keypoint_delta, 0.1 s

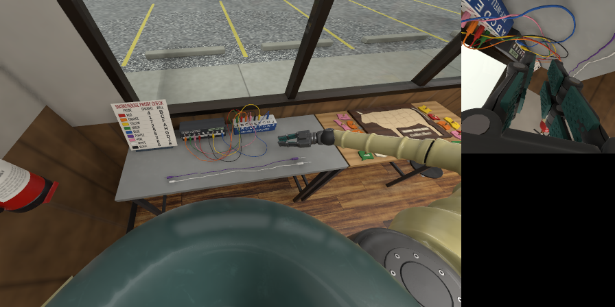R 294 688 563, -88 42 22, -12 25 -96, 19. Base. Head -6 55. Camera 827, 0 82 57, 100 0 0

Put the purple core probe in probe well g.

R510486499518545481529545480 E499500
